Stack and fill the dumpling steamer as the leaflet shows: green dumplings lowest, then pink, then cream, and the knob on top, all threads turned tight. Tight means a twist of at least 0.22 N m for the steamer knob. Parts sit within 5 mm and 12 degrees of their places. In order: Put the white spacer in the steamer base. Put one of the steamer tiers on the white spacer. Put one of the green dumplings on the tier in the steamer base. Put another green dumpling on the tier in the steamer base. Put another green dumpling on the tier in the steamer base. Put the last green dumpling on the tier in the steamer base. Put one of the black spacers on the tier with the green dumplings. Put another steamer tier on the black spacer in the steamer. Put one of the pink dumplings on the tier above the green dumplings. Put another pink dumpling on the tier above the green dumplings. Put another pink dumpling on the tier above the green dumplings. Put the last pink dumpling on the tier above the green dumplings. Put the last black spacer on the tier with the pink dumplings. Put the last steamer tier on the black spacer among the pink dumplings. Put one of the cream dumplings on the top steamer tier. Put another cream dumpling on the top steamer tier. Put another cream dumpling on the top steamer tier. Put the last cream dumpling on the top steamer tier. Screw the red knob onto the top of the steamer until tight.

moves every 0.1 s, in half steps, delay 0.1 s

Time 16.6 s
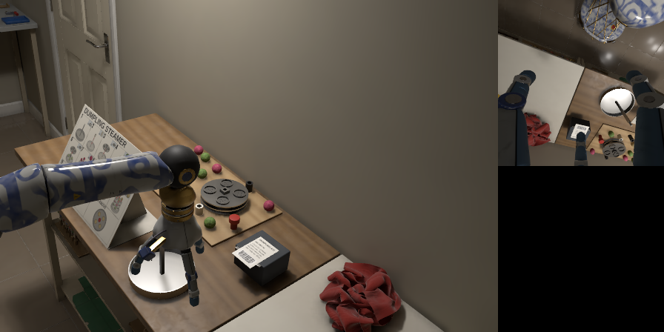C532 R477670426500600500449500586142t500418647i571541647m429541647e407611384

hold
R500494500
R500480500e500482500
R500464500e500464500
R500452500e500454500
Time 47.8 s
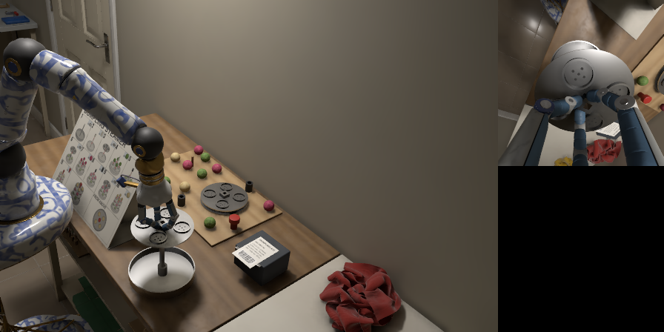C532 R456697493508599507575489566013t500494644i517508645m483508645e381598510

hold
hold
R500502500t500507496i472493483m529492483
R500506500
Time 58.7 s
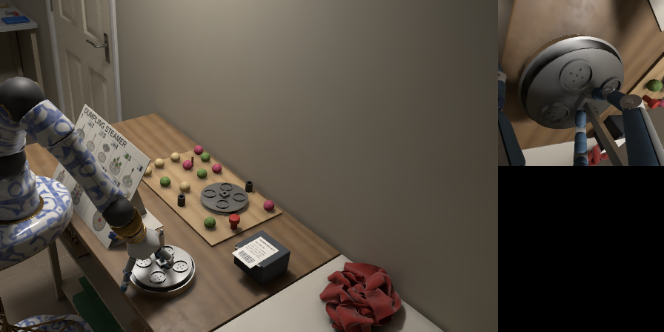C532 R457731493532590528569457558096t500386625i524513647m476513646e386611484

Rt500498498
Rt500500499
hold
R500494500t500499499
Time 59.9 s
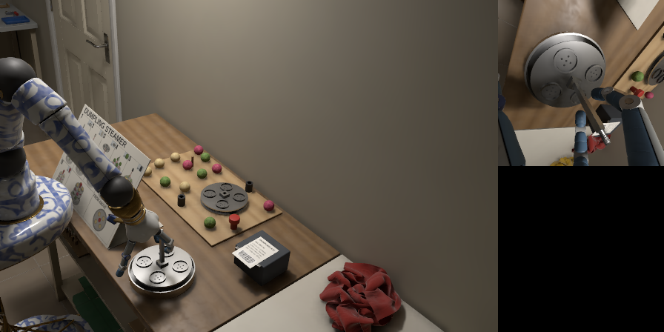C532 R456717493532590528569457558098t500383623i523513647m477513646e380604492

R500494500t500530521i505503500m495504501
R500476500t500542522
R500450500t500542519i505503500
R500424500t500527506
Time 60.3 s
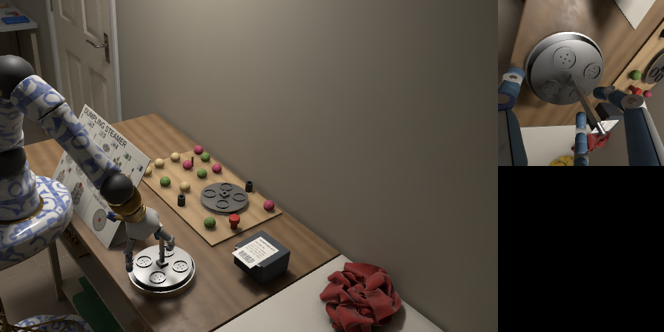C532 R456714493532590528569457558082t500415644i527515647m473516647e379603493

R502406502t500517501
R505398510t500516501
R510400523500500502500t500517500
R521412544500502502500t500517500
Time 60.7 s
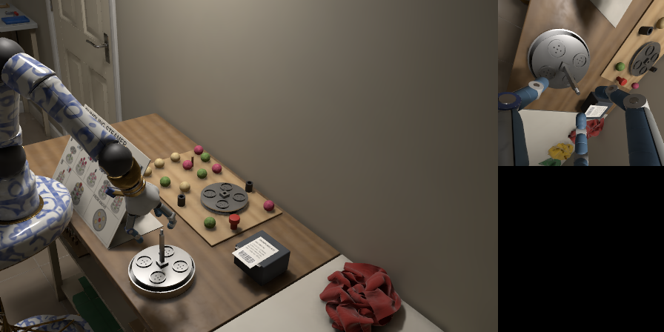C532 R457694495532591527569458558068t500440647i529516647m472516647e372597502

R531432565502504504500t500513500
R540462583502504504500t500512500
R545486592502504504500t500512500
R547504596502506504500t500506500i499499500m501499500
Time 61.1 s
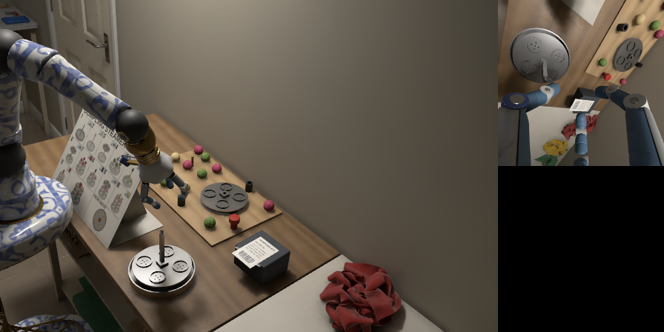C532 R464682509531591526572460556056t500457647i529516647m472516647e370595510

R547514596502506504500t500507498i489494496m510494496
R545520596502506504500t500503500i500501500m499500500
R545520596502506502500t500505499i496498499m503498499
R547520596502506502500t500502501i506503502m494503502
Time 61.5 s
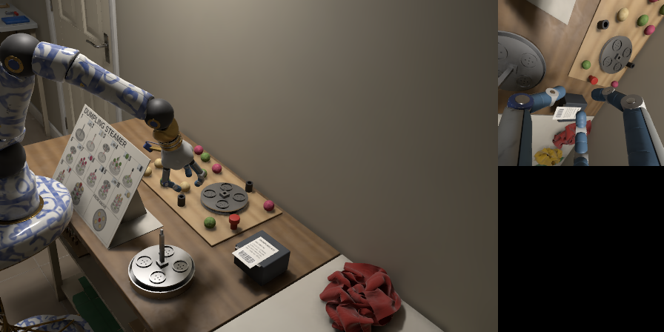C532 R475685532528592526576462552046t500466646i525515646m475514646e381598513

R545520596502506504500i504502501
R543520595500506504500
R539520595500506502500
R531518599502506502500
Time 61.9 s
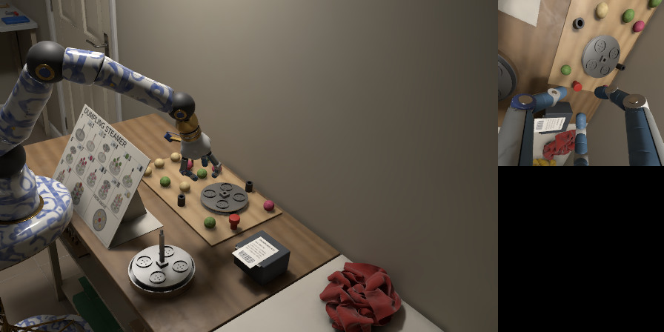C532 R483689550526593525580465549050t500467647i528516646m472516647e391602518

R525520600502506502500
R516520602502506502500
R510520603500506504500
R502520604500506504500
